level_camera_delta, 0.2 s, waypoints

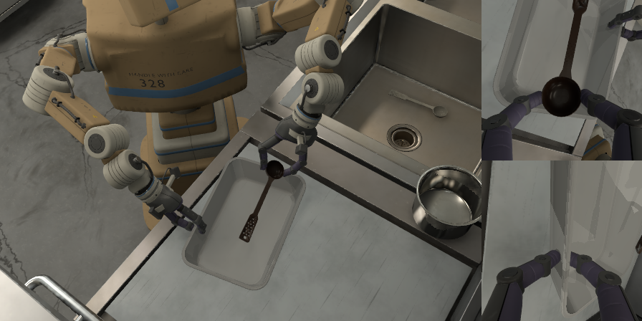R -182 1097 526, 57 79 -24, 73 -62 -30, 0, tips 0 -9 146, 0 8 147. L 4 1032 646, -44 85 -28, -89 -44 9, 38, tips 0 28 146, 0 -27 146. Camera 1447, -6 84 54, 100 7 0

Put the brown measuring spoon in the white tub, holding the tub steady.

R500500500t500504499i500493497 L499505499500500500486t500492498i500511498
